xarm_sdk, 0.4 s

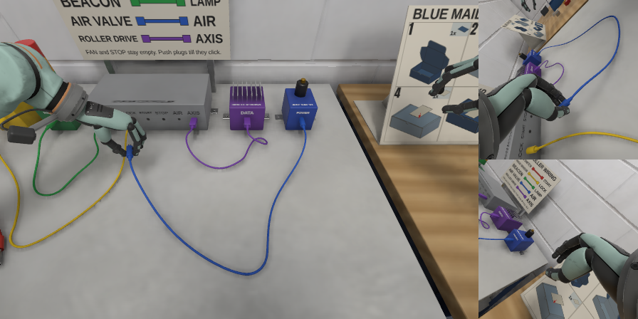R 540 -351 187, 43 21 -88, 79 38 48, 21, tips 13 23 104, 18 57 106, 4 56 105. L 523 223 75, -1 0 -100, -30 96 0, 8, tips 13 -27 104, 17 -48 105, 4 -48 105. Base. Head 0 34. Camera 212 0 407, 65 0 -76, 0 -100 0
right.set_servo_cartesian([539.7, -350.5, 186.7, 151.5, -0.1, 115.6])
right.set_gripper_position(225)
right.move_thumb(13.0, 22.5, 104.2)
right.move_index(18.3, 56.6, 105.5)
right.move_middle(3.7, 56.2, 104.8)
left.set_servo_cartesian([523.0, 222.9, 75.1, 179.9, -0.5, -162.8])
left.set_gripper_position(85)
left.move_thumb(12.6, -27.4, 104.4)
left.move_index(17.0, -47.9, 105.1)
left.move_middle(3.8, -48.2, 104.8)
base.move(0.0, 0.0, 0.0)
head.move(0.0, 34.5)

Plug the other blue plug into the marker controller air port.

right.set_servo_cartesian([539.3, -350.9, 186.8, 151.3, -0.2, 115.6])
right.set_gripper_position(229)
right.move_thumb(12.9, 22.6, 104.2)
right.move_index(18.3, 56.7, 105.5)
right.move_middle(3.2, 56.7, 104.9)
left.set_servo_cartesian([582.2, 160.2, 68.0, 179.9, -0.1, -178.4])
left.set_gripper_position(0)
left.move_thumb(13.6, -40.2, 100.0)
left.move_index(16.8, -40.0, 102.1)
left.move_middle(3.1, -45.0, 103.6)
base.move(0.0, 0.2, 0.0)
head.move(0.0, 34.4)
